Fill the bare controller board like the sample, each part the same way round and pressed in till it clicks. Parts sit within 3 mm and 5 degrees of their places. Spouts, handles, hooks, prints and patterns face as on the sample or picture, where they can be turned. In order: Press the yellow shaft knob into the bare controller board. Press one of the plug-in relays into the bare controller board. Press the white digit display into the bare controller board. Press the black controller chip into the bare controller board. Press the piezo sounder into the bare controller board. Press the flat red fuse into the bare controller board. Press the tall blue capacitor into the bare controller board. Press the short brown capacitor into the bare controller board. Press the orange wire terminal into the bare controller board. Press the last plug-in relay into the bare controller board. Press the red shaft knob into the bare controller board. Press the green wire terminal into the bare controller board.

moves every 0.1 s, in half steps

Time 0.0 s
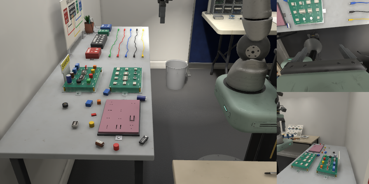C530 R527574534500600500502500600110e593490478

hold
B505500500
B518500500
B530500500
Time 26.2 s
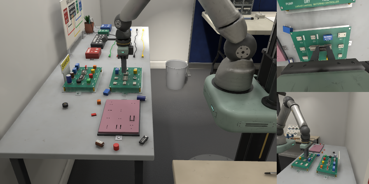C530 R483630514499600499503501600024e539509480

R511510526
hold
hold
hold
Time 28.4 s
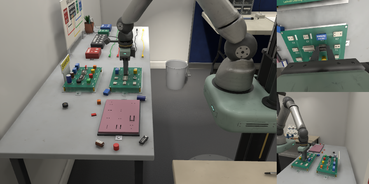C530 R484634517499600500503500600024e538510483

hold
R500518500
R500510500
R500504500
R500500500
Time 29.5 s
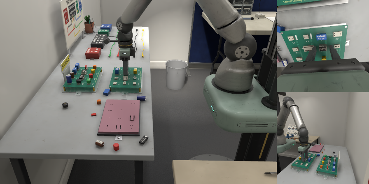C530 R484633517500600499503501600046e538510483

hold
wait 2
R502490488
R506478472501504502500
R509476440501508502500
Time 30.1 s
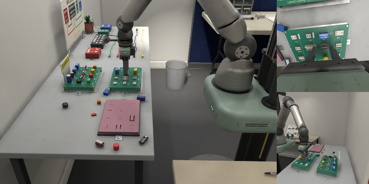C530 R485631514499600500504501600046e540508480

R514480410500510500500
R519488390500514500500
R522494380500516500500
R520498377499514498500
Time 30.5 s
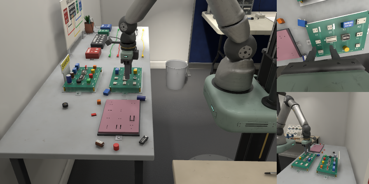C530 R489628491499600500514500599046e546503469

R519502375499514498500
R521504374499516498500
R521506374500516500500
R521508374500514500500
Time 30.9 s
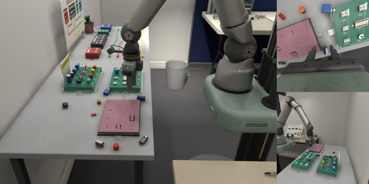C530 R493628464499600500525500597046e551501456

R522510376500514500500e515504437
R520512377500516500500e514508436
R520514377499516498500e511510439
R520514377497516499500e509514440
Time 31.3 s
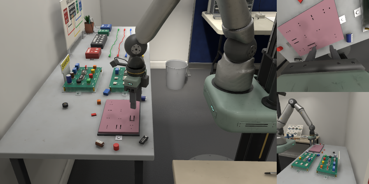C530 R498631436500600501536499593046e555502442

R520518377498514501500
R519522379500514500500
R518524388500514500500
R516522409500510500500
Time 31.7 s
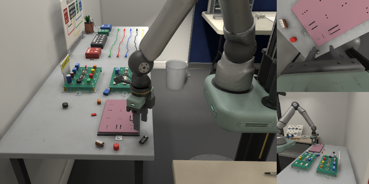C530 R502636410500600501546499589046e557507428

R511518437498508501500
R505512470
R502504490
hold
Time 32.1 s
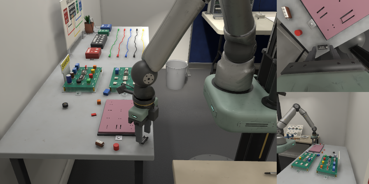C530 R504638401500600500550500587046e557509423

hold
R500508500
R501514497499502498500
R501516497
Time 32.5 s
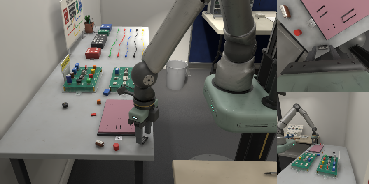C530 R504640401500600500550500587046e556510422

R502512499
R500508500
R500502500
hold
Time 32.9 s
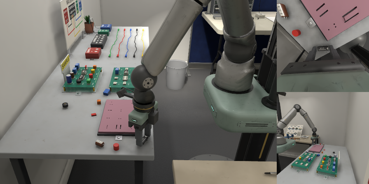C530 R504641401500600500550500586046e555511422

hold
R500500500500500500460
R500500500500500500460
R500500500500500500460
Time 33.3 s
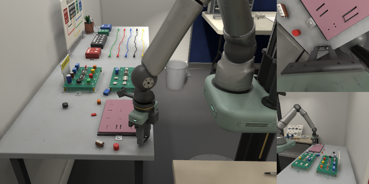C530 R504641401500600500550500586036e555511422

hold
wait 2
R498488510500508500500
R495476524500518500500
R491470547500534500500
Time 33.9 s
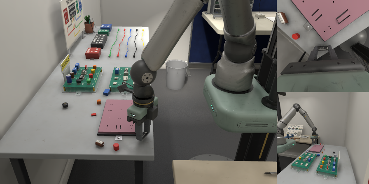C530 R503638405500600499559500581036e556509423

R487470568500548500500
R485474584500560500500
R483478589502566499500
R482482592502568499500
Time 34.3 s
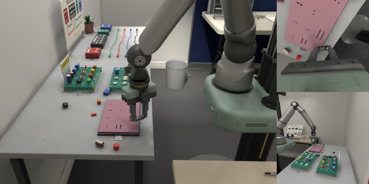C530 R500632423500600500589500546036e558505430

R480484593500568500500
R482486592500568500500
R482488592502568499500
R483490594502568499500
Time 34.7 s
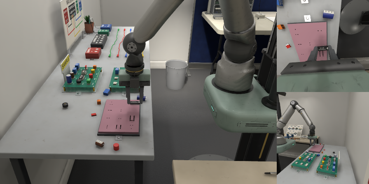C530 R496630444500600500600500495036e556504434

R483490594501568502500
R482492592501568502500
R482492592500568500500
R480494593500568500500e469518504
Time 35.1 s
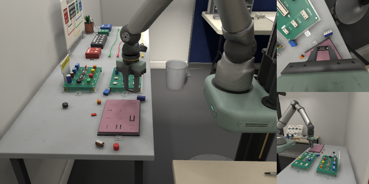C530 R492628464500600499584500445036e552505438

R481496595502568499500e465520504
R482498592502566499500e461522510
R483498594501568502500e458524513
R482500592501568502500
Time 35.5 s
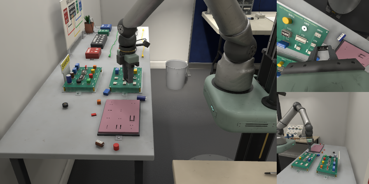C530 R488627485500600500545500411036e543510440

R482504592500566500500
R483510585500562500500
R486514571501552502500
R490518548501536502500
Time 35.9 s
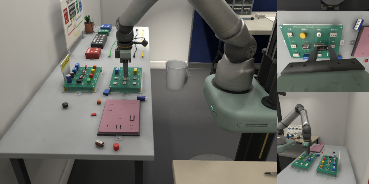C530 R484629502499600500504500400036e533517445

R494520526500520500500
R498514510
hold
hold
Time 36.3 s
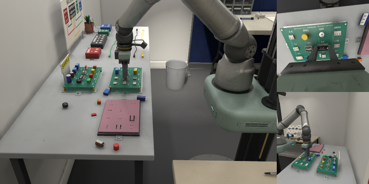C530 R484632504499600500498500400036e529520446

hold
R500502500
R500504500
R498504501
R500504500
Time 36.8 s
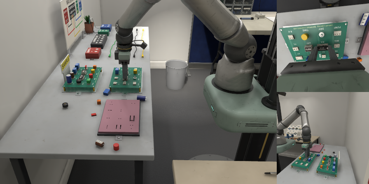C530 R484632504499600500498500400036e529520446

R500506500
R500506500
hold
hold
R498504501
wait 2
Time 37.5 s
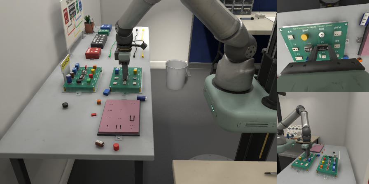C530 R484633504500600500498500400036e529520447

R499506498
R499510498
R500514500
R500518500
R500520500
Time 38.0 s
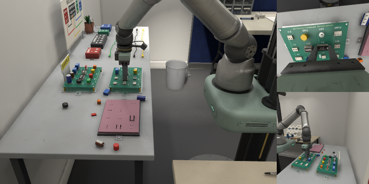C530 R484633504499600500498500400036e528521447

R500524500
R500526500
R499524498
hold
hold
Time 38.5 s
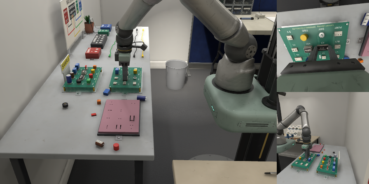C530 R484634504499600500498500400036e528521447

R500516500
R500508500
R500502500
R500498500
hold
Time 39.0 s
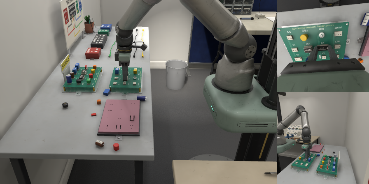C530 R484634504499600500498500400036e528521447

hold
R500500500
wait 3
R500500500500500500510
R500500500500500500508
hold
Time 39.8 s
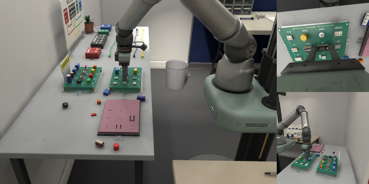C530 R484634504499600500498500400044e528521447

hold
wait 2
R497486497502498499500
R491470493504492500500
R474464480510478502500
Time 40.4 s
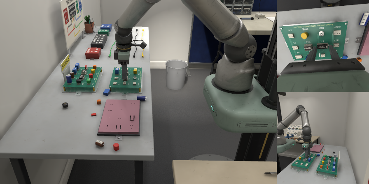C530 R483631503499600502501502400044e530519445

R458468466516462502500
R440480449523446499500
R428488441527438497500
R423496439531436496500
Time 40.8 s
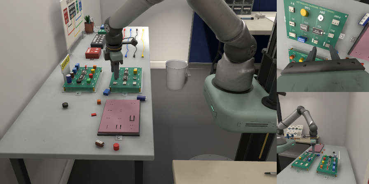C530 R471626493496599517538517409044e533521435

R422500437532434493500
R424504437534436488500
R424506438534438484500
R423508439534438482500
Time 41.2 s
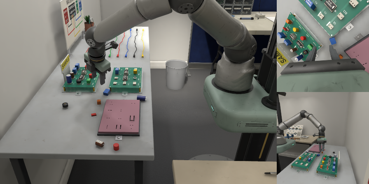C530 R454626480491592538577530444044e532531422

R423512439535440479500
R424514438535442475500
R424518438536444472500
R427522444535448470500
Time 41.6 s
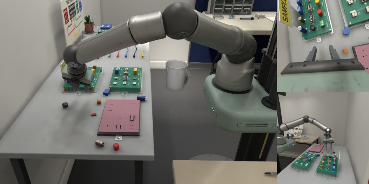C530 R437629466487582556597522492044e527548414

R431526444533452471500
R445524456527464476500
R462520471519476483500
R479510487510488492500
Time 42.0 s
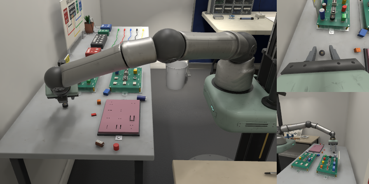C530 R425634456484571568598501522044e520565414

hold
R500500500
R500500500500500500500
R500500500
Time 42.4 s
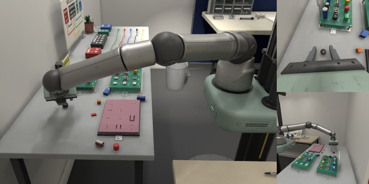C530 R424635456483571569597500524044e520566415

R500502500
R502512499
R501520497
R501524497
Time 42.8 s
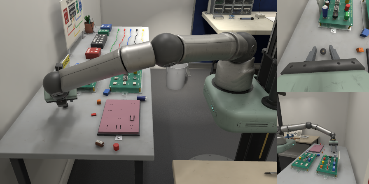C530 R424637455483571569597500524044e520567414

R499520498
R500512500
hold
R500500500500498500500
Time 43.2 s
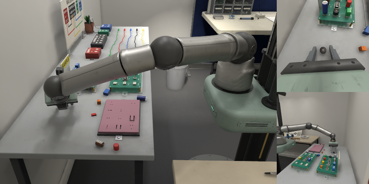C530 R424640455483571569597500524044e519569414

hold
hold
R500500500500500500460
R500500500500500500460
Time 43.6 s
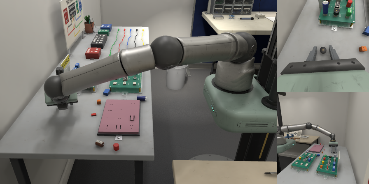C530 R424640455483571569597500524026e520569414

R500500500500500500474
hold
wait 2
R500492500
R500486500
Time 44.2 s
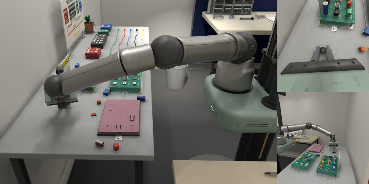C530 R424639455483571569597500524021e520568414

R500486500
R500490500
R500494500
hold
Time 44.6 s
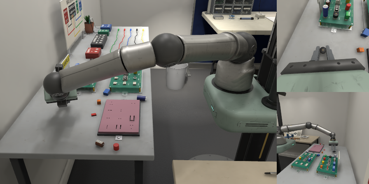C530 R424637455483571569597500524021e520567414

hold
R515490509494510500500
R534480518490520502500
R554472531484534502500
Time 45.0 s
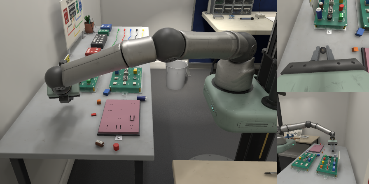C530 R429634458489574566599502514021e521563414

R569472541481546501500
R579474549481556501500e505454517
R584480550485558500500
R584484550488560496500
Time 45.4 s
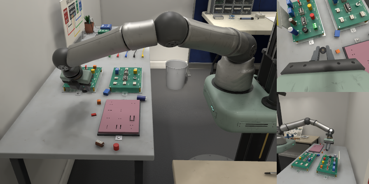C530 R446629468514582555596502473021e522552418

R584486550491560495500
R584490550497560493500
R584494550501560491500
R582498550504560490500
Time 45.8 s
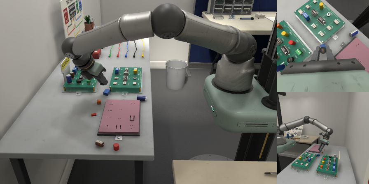C530 R465627479540582541574497433021e520548424

R584500550508558488500
R581506549513554484500
R575510545515550483500
R557514533512538486500
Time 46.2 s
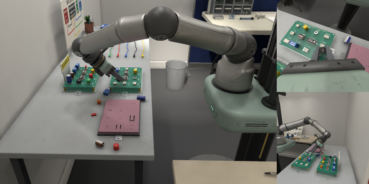C530 R482629489563573528542498409021e516551429

R538514523509526490500
R518510512
hold
R500498500500500500500
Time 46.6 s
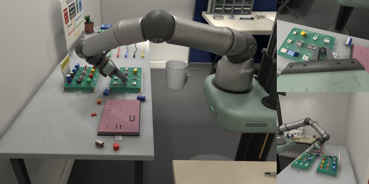C530 R485630492567570524534500406021e514553431

hold
R500500500
R499504498
R499506498
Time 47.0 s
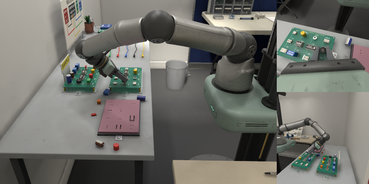C530 R485631491567570524534500406021e514554431

R500506500
R500504500
R500504500
R500504500
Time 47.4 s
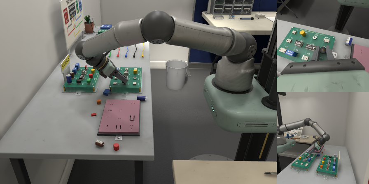C530 R485631491567570524534500406021e514554431

R500504500
hold
hold
hold
R500506500501502502500
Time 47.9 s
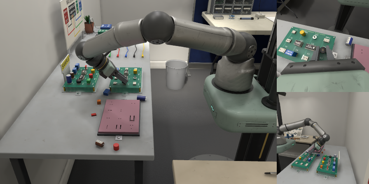C530 R485632492567570524534500406021e514554431

R500512500
R498516501499500503500
R500520500
R500522500
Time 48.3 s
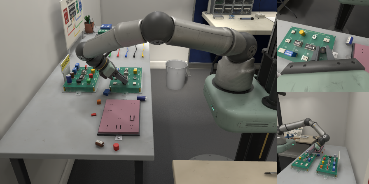C530 R485633492567570524533500406021e514555431

hold
hold
R497512499
R497506499
R498502501500498500500
